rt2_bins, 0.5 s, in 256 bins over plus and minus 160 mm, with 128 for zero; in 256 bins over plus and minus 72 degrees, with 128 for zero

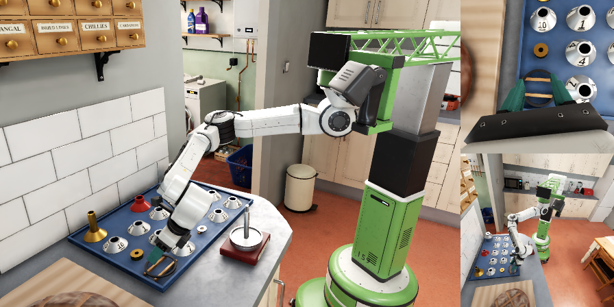R 928 -39 68, 36 -40 -84, -75 -67 0, 52. Base. Camera 1120 692 689, -46 -79 -40, -87 50 1

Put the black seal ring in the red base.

0 128 129 109 128 128 128 115 128 128 128
